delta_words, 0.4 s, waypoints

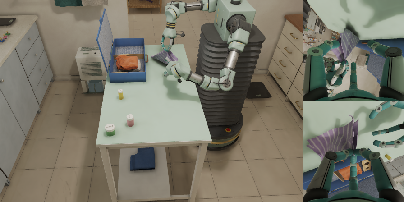R 105 841 1489, -12 96 -24, -66 -25 -71, 3, tips 0 -10 145, 8 4 144, -9 4 145. L 118 909 1384, -16 46 88, -54 70 -46, 79, tips 0 48 147, 41 -24 147, -41 -24 147. Base. Camera 1855, 0 66 75, 100 1 0

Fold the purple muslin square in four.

R right 1 up 2 tipaway 0 close 3t500504498i494497497m508496496 L right 1 down 1 away 2 tipaway 0 open 1t500500500i500500500m500500500 B499500500
